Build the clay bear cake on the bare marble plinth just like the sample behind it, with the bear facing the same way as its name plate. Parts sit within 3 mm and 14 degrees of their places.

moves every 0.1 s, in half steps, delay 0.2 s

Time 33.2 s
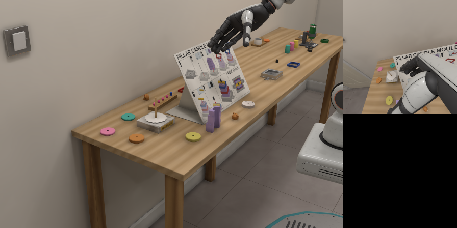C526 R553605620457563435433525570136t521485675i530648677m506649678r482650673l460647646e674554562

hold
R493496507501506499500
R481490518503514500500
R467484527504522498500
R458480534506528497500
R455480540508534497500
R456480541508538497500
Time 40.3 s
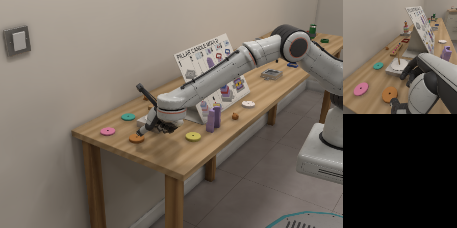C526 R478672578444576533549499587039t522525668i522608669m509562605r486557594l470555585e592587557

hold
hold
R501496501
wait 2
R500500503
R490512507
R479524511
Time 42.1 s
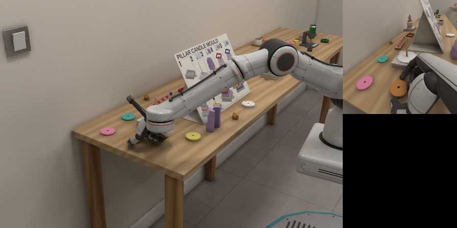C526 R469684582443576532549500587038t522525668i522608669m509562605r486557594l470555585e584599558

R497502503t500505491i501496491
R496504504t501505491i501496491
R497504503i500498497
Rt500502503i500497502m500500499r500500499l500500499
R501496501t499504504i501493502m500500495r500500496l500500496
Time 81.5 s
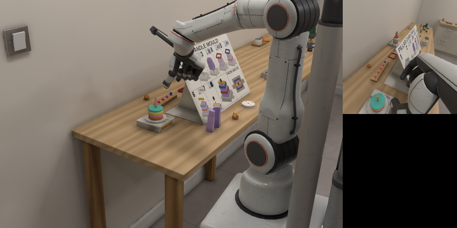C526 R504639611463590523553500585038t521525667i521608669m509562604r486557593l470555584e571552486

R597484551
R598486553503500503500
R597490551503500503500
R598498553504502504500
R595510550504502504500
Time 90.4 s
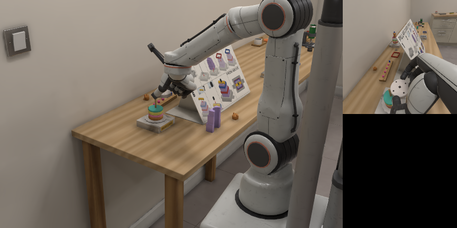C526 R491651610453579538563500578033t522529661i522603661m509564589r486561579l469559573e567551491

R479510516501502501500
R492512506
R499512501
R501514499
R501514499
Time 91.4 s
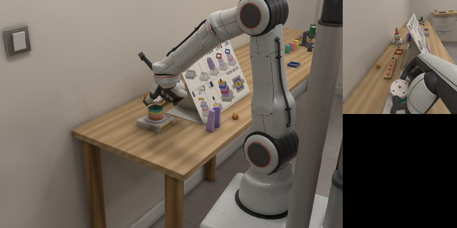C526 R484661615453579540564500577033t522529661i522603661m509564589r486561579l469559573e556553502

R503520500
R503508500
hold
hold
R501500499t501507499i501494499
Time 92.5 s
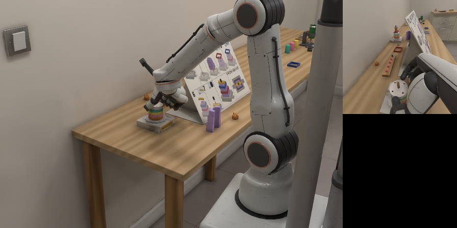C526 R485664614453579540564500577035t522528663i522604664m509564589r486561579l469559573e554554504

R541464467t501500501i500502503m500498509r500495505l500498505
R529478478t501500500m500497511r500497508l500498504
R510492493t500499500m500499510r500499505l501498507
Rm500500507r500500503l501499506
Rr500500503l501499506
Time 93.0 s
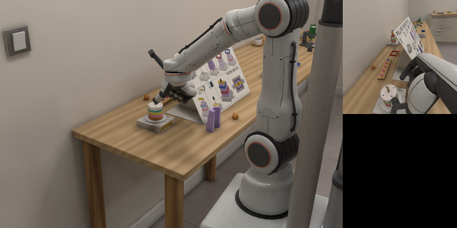C526 R493655608453578540564500577037t522526667i522607669m509561599r486557586l469557577e565552493

R499496501499500499500t500502496i500498495m500500502r500500507
R488482508497498497500t502508487i502493487l501500502
R474462517497494497500t502512488i502489488
R459444527497492494500t502511492i502490493
R450432533494490492500t501508498i501491499
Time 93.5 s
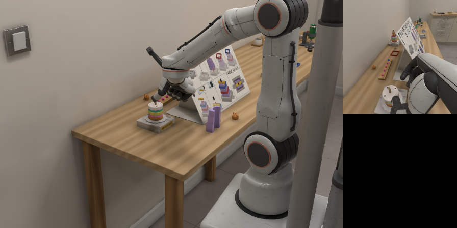C526 R491653609453580538563500577029t523531659i523601660m509561605r486557594l470556584e565552493

R442424539493488490500i501490501
R440422545494486489500i500495500
R440436559494482486500t500503500i500496500
R444458573492476482500
R457492585491474481500t500503500i500498500
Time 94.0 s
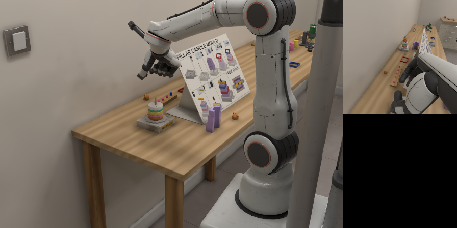C526 R476634619457586529555499584013t524541655i525589657m509561605r486557594l470556584e559552499

R473522589492474479500t500503500
R487550588494474480500t500503500
R498566582495474479500t501501499i501496498r500500499
R510576572496474480500t500501500i500499500r500499500
R520582561498474479500t500501499i500498499
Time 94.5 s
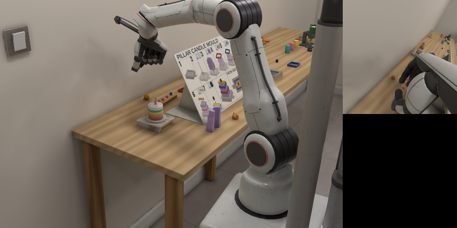C526 R467639641471595510533500594008t524545655i525587657m509561605r486557594l470556584e544560519

R532588545498476479500t500504499i500496499m500501497r500500497l500500497
R539590531498476479500t500501500i500501500m500501501r499500500l500499500
R549584515499476480500t500500501r500500501l500500501
R551576501501480482500r500500502
R545558492502484486500
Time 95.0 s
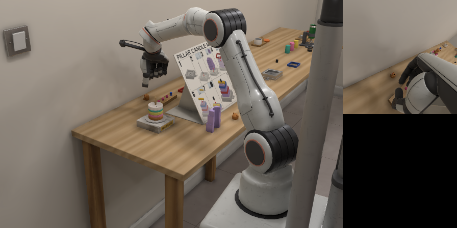C526 R475662654490600501509500600004t525548654i525585656m509562604r486557593l470555583e538571536

R534544490501488490500
R518522492500496494500
R507506495
hold
hold
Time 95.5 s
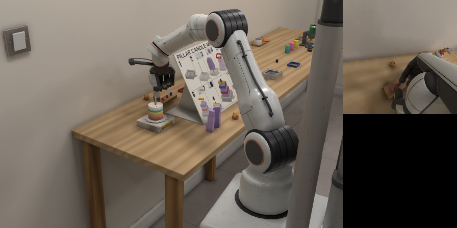C526 R484675653500600500498500600006t524547655i525587656m509562606r486557594l470556585e539572538

hold
hold
R500496497
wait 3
R497510497
R493524499
R493528499
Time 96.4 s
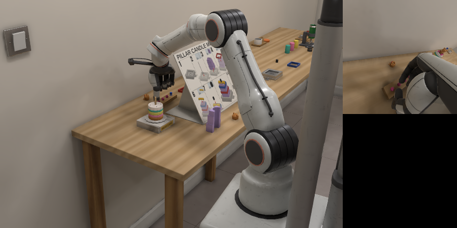C526 R484675653500600500499500600006t524547655i525587656m509562606r486557594l470556585e539572538

R496520499
R500514497
R501514499
R501510499
hold
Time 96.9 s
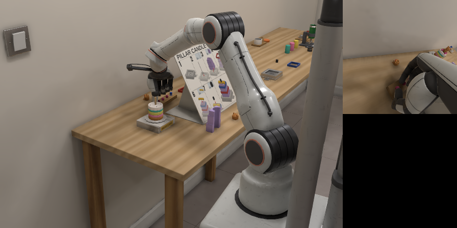C526 R482681653500600500498500600006t524547655i525587656m509562606r486557594l470556585e537574540

hold
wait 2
R500496500t500503500i500497500
Rt500506500i500495500
hold
R500498497i501495500
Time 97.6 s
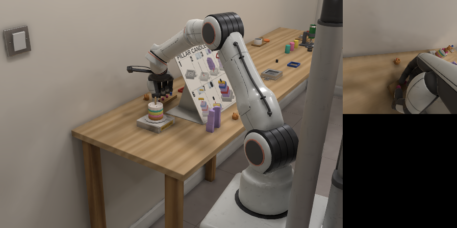C526 R482682653500600500499500600006t524547655i525587656m509562606r486557594l470556585e537574540

Rt500502500i501495500
Rt500503500i501495500
Rt500503500i500495500
Rt500500499i500499499m500500499
Rt500501498i500498498m500500496r500501497l501500497
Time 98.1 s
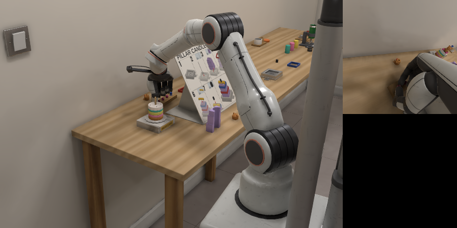C526 R482682653500600500499500600000t524553655i526580657m509562606r486557594l470556585e537574540

R501498499m500499495r500500496l501500496
R501488499t500504498i500497499m500500495r500500496
R501476499m500500496r500500496l500501497
R500470497500502500500
R500470494500506500500m500500498r500501497l500501498
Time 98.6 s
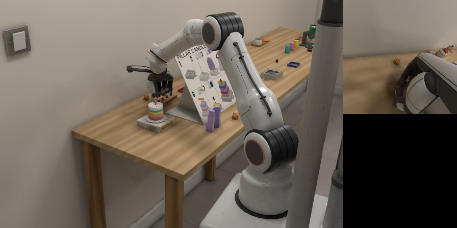C526 R482681653500600500499500600000t524552655i526579657m509562601r486557590l470556581e537574540

R498468490500512500500
R497466486500518500500
R493462478501526499500
R495462471501530499500
R496464461500532500500
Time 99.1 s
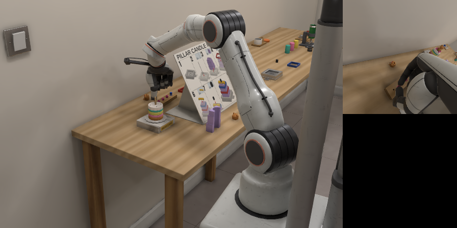C526 R482673652500600500507500600000t524553655i526579657m509562598r486558587l470557578e537572537

R495470452499534499500
R499474445499534499500
R502476442499534499500
R507474439499534499500
R510476436497532497500
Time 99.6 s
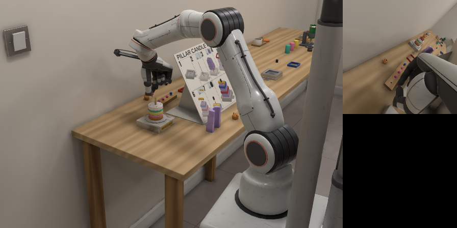C526 R480665641499600501537500593000t524553655i526579657m509562598r486558587l470557578e535569531

R516476436497532497500
R517480440497528497500
R518484451499524499500
R514490461499518499500
R508494480
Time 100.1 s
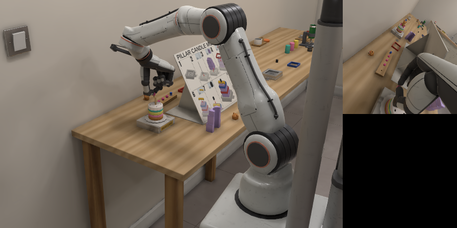C526 R483658625499600501563500578000t524553655i526579657m509562598r486558587l470557578e536565523

R504496493497502497500
hold
R501500499
hold
hold
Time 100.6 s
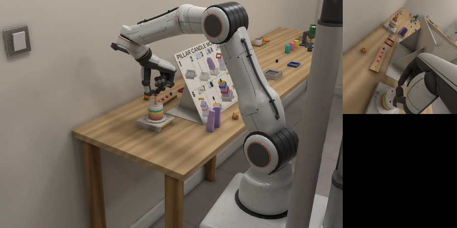C526 R485657620500600500569500572000t524553655i526579657m509562598r486558587l470557578e536564522

R497508497
R493518499
R493518499
R497512500
R501510499
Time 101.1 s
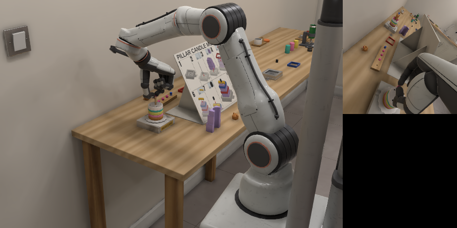C526 R484660619501600500569500572000t524553655i526579657m509562598r486558587l470557578e535565523

R503510497t501503499i501496498m500500499r499501499
R501510499
R501510499
R504506498
R506500500
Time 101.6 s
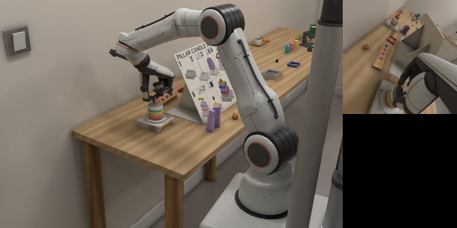C526 R484663619501600500569500572000t524552655i526579657m509562597r486558586l469557578e534566523

hold
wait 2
Rt500502499i500498499
Rt500500501i500499500
Rt500499500i500501500
Rt500498500i500502500
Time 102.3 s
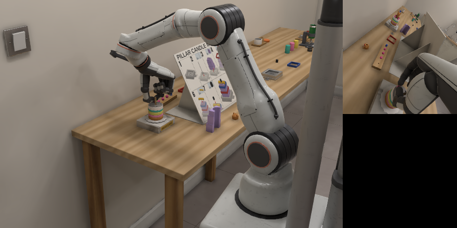C526 R484664619501600500569500572000t524552655i526579657m509562597r486558586l469557578e534566523

Rt500497500i500503500
Rt500495500i499506500m500500502r500499502l500499502
Ri499506500m500499504r500498504l500499503
Rm500498505r500499506l501498504
Rm500499505r500500503l501500502
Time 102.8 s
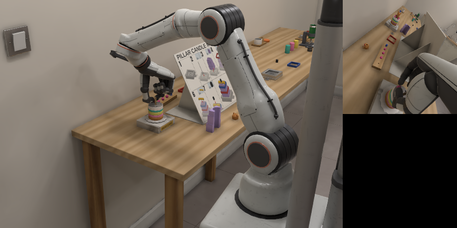C526 R484664619501600500569500572002t524549655i526582657m509562597r486558586l469557579e534566523

Rr500500503l501500503
R503486500m499501503r500500502
R503466500t500501499r500500502
R502464513503506503500
R502486537506514505500m500501501
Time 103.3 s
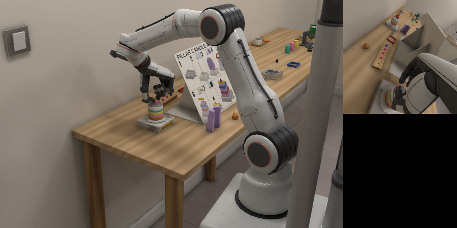C526 R484663620501600500569500572006t524546655i525586657m509561604r486557593l470556584e534565523

R500510562507520507500
R500528576509526508500
R503538582513528509500
R509542582513528509500
R516540577513528509500
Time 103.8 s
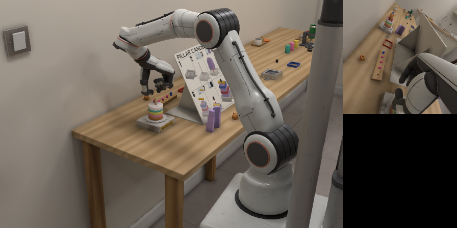C526 R484661632496600505579500561006t524547654i525587657m509562605r486557593l470556584e531571531

R519540571514526508500
R517534559514520505500
R512526546510516504500
R508516529506510503500
R503506511504504501500
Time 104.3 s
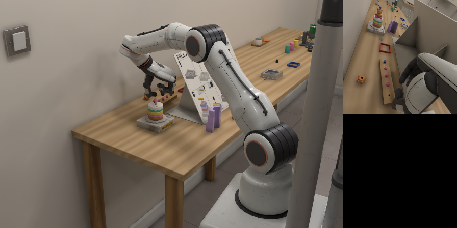C526 R487673653492598517592500540006t524547654i525587657m509562605r486557593l470556584e525585545

R503498500
hold
hold
R497510506
R492522512
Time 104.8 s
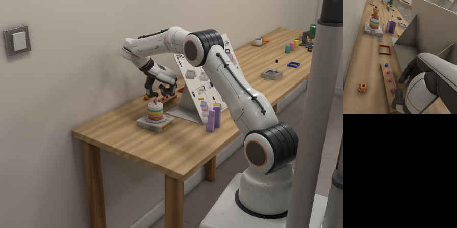C526 R488675657492597521593500536006t524547654i525587657m509562605r486557593l470556584e525588547

R495526512
R497520506
R500514503
R500514500
hold
